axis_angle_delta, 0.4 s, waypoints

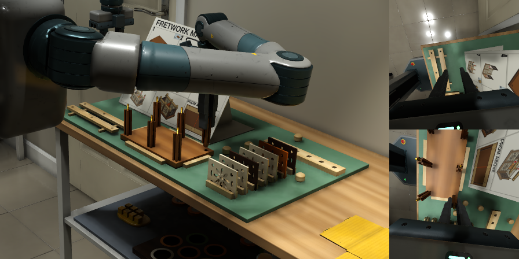R 527 -153 107, 0 0 -100, 100 0 0, 15. L 518 264 166, 0 0 -100, 100 -1 0, 38. Camera -596 -1293 747, 64 67 -38, 74 -67 5

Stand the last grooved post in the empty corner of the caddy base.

right position: 0.0 -0.1 -0.1; gripper: 0.0
left position: 0.0 0.0 0.0
